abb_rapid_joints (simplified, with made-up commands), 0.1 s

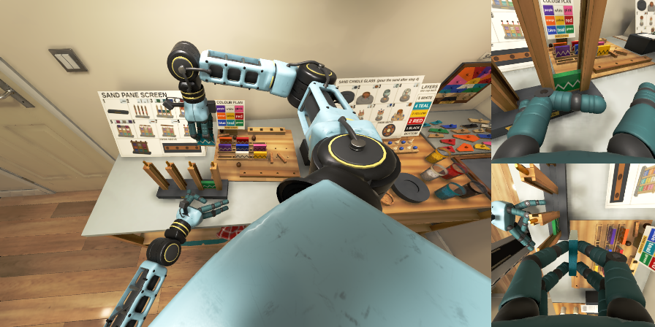R joints 76 58 -69 105 -91 101 -85, 460 -254 263, -4 5 -100, 65 -76 -7, 7, tips 19 -11 130, 19 12 131, -19 11 131, -19 -12 130. L joints 18 22 -68 95 54 -11 60, 384 -145 80, 34 -89 -30, -93 -36 0, 54, tips 19 92 115, 19 22 85, -19 -74 128, -19 92 115. Torso joints 771. Base. Head -49 55. Camera 101 -55 660, 37 -43 -82, -75 -66 0
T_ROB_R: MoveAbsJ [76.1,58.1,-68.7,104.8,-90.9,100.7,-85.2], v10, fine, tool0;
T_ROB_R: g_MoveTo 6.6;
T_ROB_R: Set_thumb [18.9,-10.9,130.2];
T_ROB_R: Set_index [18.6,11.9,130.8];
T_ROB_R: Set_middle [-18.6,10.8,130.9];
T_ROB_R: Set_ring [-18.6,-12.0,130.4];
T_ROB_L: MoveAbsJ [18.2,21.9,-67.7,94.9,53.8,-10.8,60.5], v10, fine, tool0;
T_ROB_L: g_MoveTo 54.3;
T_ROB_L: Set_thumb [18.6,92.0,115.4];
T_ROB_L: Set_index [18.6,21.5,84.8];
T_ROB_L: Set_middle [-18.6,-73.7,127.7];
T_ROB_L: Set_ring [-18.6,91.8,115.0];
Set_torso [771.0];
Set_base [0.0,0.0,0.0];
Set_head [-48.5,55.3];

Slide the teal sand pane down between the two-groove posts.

T_ROB_R: MoveAbsJ [79.5,45.2,-69.0,101.5,-90.8,103.5,-75.5], v600, fine, tool0;
T_ROB_R: g_MoveTo 0.0;
T_ROB_R: Set_thumb [18.9,-0.1,125.4];
T_ROB_R: Set_index [18.6,-5.8,122.5];
T_ROB_R: Set_middle [-18.6,-5.9,122.7];
T_ROB_R: Set_ring [-18.6,3.5,123.2];
T_ROB_L: g_MoveTo 54.5;
T_ROB_L: Set_thumb [18.6,92.3,115.6];
T_ROB_L: Set_index [18.6,21.6,84.8];
T_ROB_L: Set_middle [-18.6,-73.0,128.1];
T_ROB_L: Set_ring [-18.6,91.8,114.7];
Set_base [0.0,0.1,0.0];
